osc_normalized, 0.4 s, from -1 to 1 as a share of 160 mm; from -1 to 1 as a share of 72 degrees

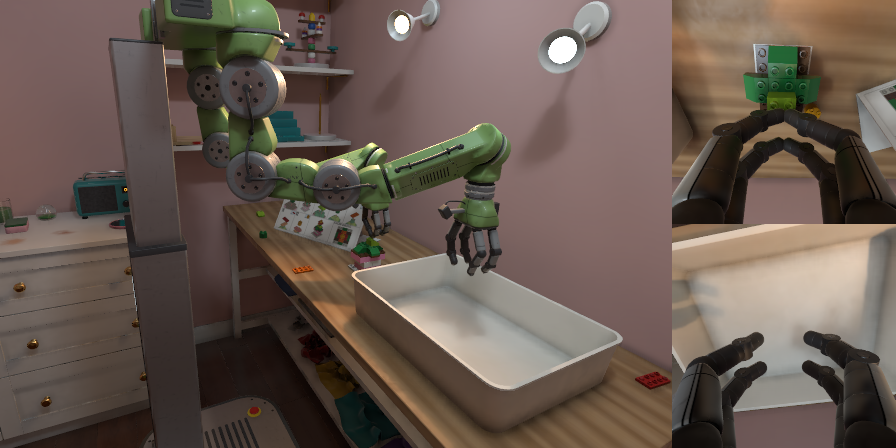R 479 -429 217, 0 0 -100, 14 99 0, 41, tips 18 -28 147, 18 29 147, -18 28 146, -18 -28 146. L 554 40 126, 14 1 -99, 1 100 1, 0, tips 19 6 142, 18 -5 144, -18 -6 145, -18 6 144. Base. Camera -177 -1011 562, 46 84 -31, 88 -47 3

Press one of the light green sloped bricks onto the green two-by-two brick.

[0.009, -0.005, -0.007, 0.000, 0.000, 0.000, 0.34, 0.000, 0.000, 0.000, 0.000, 0.000, 0.000, 0.000, 0.000, 0.000, 0.000, 0.000, 0.000, 0.008, -0.003, 0.120, 0.000, 0.000, 0.000, 1.00, 0.000, -0.009, -0.003, 0.000, 0.016, -0.007, 0.000, 0.016, -0.007, 0.000, -0.020, -0.005, 0.000, 0.000, 0.000]
